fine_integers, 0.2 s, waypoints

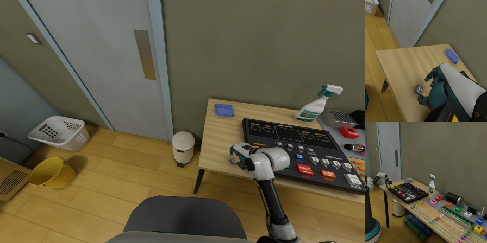R 375 -253 44, 0 0 -100, 94 35 0, 26, tips 15 18 124, 15 75 125, 6 43 74, -10 40 66, -22 39 60. Base. Camera 75 0 650, 67 4 -75, 5 -100 0
37479,-25261,4381,-17868,-25822,14,2565,1528,1843,12412,1513,7488,12529,647,4327,7407,-976,4029,6600,-2172,3874,5968,0,0,0

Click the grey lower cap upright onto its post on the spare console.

37537,-25130,3063,-17793,-25884,-17,1966,1528,2243,12412,1513,6988,12529,648,4337,7297,-977,4035,6585,-2117,3885,5858,37,14,0
